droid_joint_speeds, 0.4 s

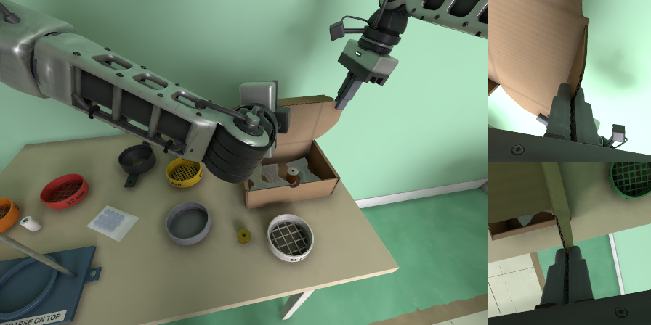R joints 104 32 -101 57 -66 89 -76, 570 -217 179, -3 22 -97, 98 17 1, 2. L joints 107 14 -112 121 18 -80 30, 487 -45 219, 92 -28 -26, 29 6 95, 2. Torso joints 351. Base. Head 1 45. Camera 121 2 427, 70 1 -71, 2 -100 0

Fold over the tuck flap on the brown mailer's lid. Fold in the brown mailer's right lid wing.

[0.00, 0.00, 0.00, 0.00, 0.00, 0.00, 0.00, 1.00, -0.18, -0.33, -0.54, -0.13, -0.92, -0.60, 0.17, 1.00, -0.001, 0.000, 0.000, 0.000, 0.00, 0.00]
